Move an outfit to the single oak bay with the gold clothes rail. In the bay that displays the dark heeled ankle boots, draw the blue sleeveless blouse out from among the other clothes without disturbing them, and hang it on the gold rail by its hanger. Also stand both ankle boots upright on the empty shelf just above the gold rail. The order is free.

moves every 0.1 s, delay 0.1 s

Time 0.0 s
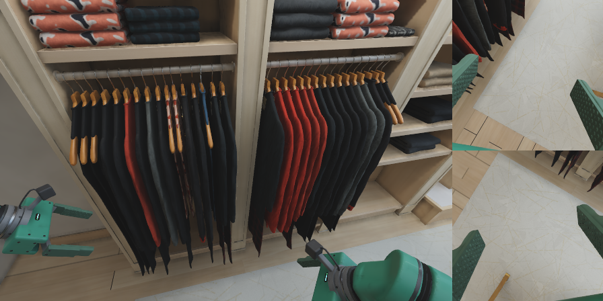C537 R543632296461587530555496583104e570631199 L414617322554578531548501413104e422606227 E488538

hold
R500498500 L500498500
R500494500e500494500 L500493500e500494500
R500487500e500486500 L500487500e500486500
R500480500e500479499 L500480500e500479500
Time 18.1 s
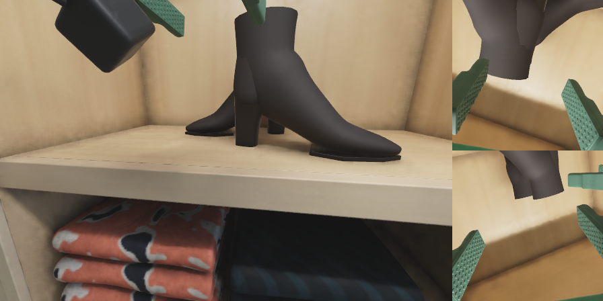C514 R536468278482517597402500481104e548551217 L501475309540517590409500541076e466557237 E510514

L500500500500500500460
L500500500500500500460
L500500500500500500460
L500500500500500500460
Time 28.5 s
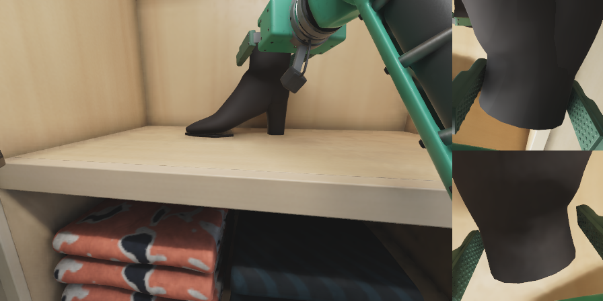C514 R524476359481517597402500481100e544535235 L438466285537518591407500538081e415550227 E510514

R500500500500500500460
R500500500500500500460
R500500500500500500460
R500500500500500500490
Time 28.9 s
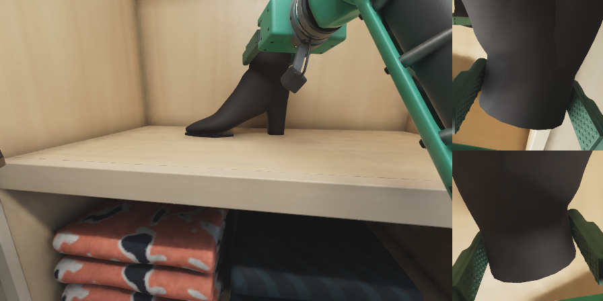C514 R524476359481517597402500481080e544535235 L438466285537518591407500538081e415550227 E510514

R500500500500500500490
R500500500500500500490
hold
hold
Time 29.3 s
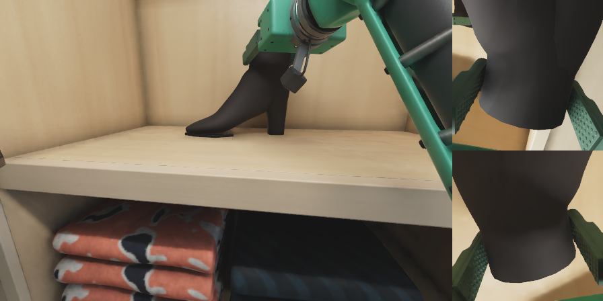C514 R524476359481517597402500481080e544535235 L438466285537518591407500538081e415550227 E510514

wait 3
R500495499
R500490497
R502482490e502483490
R504476481e502486489
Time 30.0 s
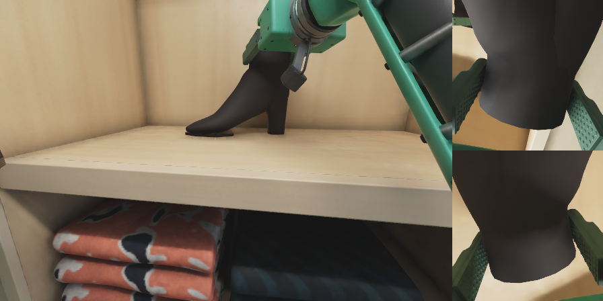C514 R524475359481518597402501481080e544534235 L438466285537518591407500538081e415550227 E510514

R509478469e504501493
R513484459
R517491452
R519494448
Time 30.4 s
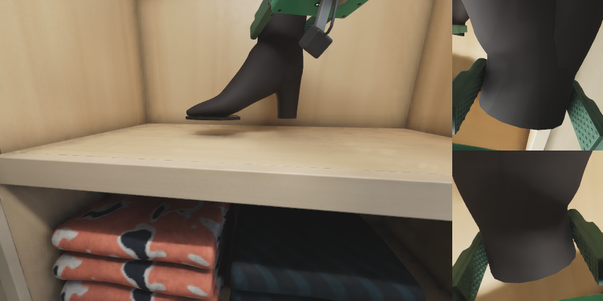C514 R527466348481518597402501481080e545531232 L438464285537518591407500538081e415548227 E510514

R520496448500501501500
R522498449500502501500
R523498449500503500500
R524499449500503500500
